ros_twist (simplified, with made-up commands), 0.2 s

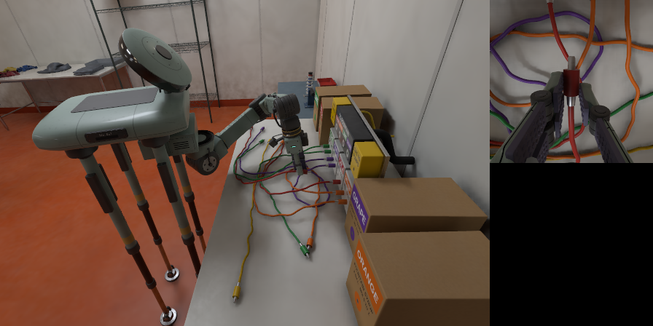R 582 -206 133, 20 -8 -98, -35 -94 0, 16. Base. Camera 302 -917 682, 9 82 -56, 98 -16 -8

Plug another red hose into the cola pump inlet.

twist: {linear: {x: 0.188, y: 0.092, z: -0.101}, angular: {x: -0.02, y: -0.02, z: 0.22}}
gripper: {position: 0.000}
cmd_vel: {linear: {x: 0.000, y: 0.000}, angular: {z: 0.00}}
